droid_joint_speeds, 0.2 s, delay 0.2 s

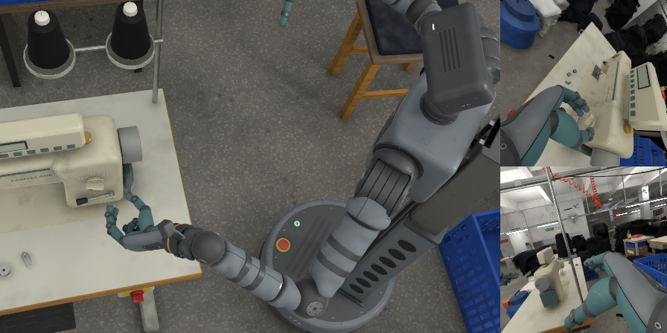R joints 35 48 -21 102 107 -44 9, 493 -94 1078, 1 89 -46, 88 21 42, 96, tips 15 -12 123, 21 106 124, 4 106 125, -13 107 122, -28 104 102. L joints -5 51 36 103 57 -62 99, 484 463 1023, 83 -48 -29, -32 -82 47, 28, tips 15 -25 124, 23 -68 125, 6 -68 125, -10 -40 66, -21 -39 60. Torso joints 716. Camera 173 854 2374, 9 -41 -91, -84 -52 15

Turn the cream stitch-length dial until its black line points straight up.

[0.00, 0.00, 0.00, 0.00, 0.00, 0.00, 0.00, 0.00, 0.000, 0.000, 0.000, 0.000, 0.000, 0.000, 0.000, 0.000, 0.000, 0.000, 0.000, 0.000, 0.000, 0.000, 0.000, 0.55, 0.00, -0.44, -0.94, 0.60, -0.08, -0.41, 0.68, 0.000, 0.000, 0.000, 0.000, 0.000, 0.000, 0.000, 0.000, 0.000, 0.000, 0.000, 0.000, 0.000, -0.005, 0.002, 0.000]
